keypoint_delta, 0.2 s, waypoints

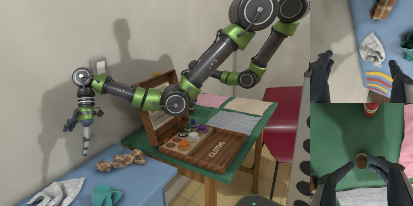R 189 510 1321, 0 100 0, 65 0 76, 31, tips 0 -25 145, 12 24 147, -12 23 146. L -340 384 720, -48 88 0, 62 33 -71, 126, tips 0 75 145, 12 -74 147, -12 -74 147. Base. Camera 1357, -3 34 94, 100 10 0

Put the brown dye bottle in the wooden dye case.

R500501500504499504497499496t500505500i500495500m500495500 L500500500500500500500500500
